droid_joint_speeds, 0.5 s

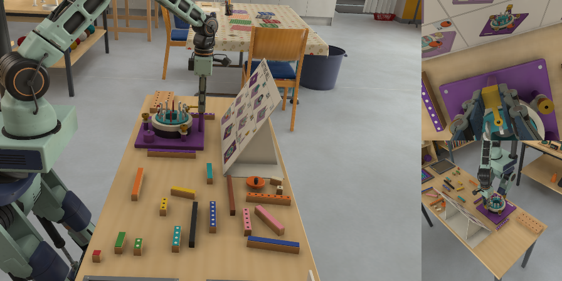R joints -37 43 2 81 -2 56 40, 484 362 124, 0 0 -100, 0 -100 0, 23. Torso joints 356. Base. Camera 497 -1003 686, 2 89 -46, 100 0 4

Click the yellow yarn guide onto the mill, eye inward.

[0.00, 0.02, 0.00, 0.01, 0.00, -0.03, 0.00, 1.00, 0.000, 0.000, 0.000, 0.000]
